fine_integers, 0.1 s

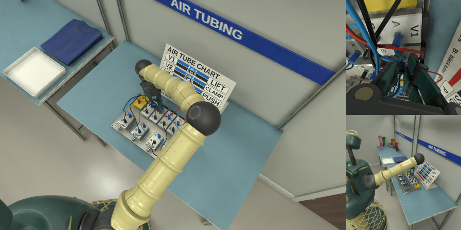R 674 -368 92, -44 -25 -87, 50 -87 0, 12. Base. Camera 90 -446 1191, 43 0 -90, -1 -100 0
67357,-36809,9219,28176,7493,-7555,1239,0,0,0

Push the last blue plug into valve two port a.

67472,-37169,9076,29087,5191,-7804,0,3,5,3
